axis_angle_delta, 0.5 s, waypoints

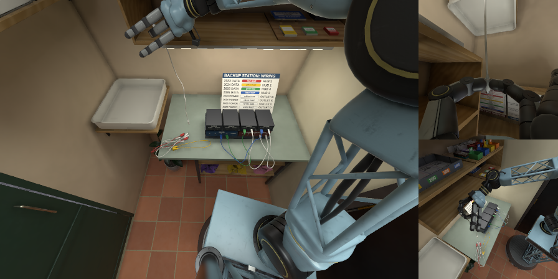R 569 595 663, 12 87 -47, -99 13 -2, 3, tips 0 -15 157, 30 126 156, 0 11 159, -30 126 155. Base. Camera 8 224 897, 53 16 -83, 28 -96 0

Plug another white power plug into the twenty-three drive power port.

position: 3.8 -4.2 -12.2; rotation: 0.54 -0.22 -0.82 26.7; gripper: 0.0; thumb: 0.0 1.6 -1.0; index: 0.0 0.0 0.0; middle: 0.0 -2.5 -1.8
base: 0.0 0.0 0.0
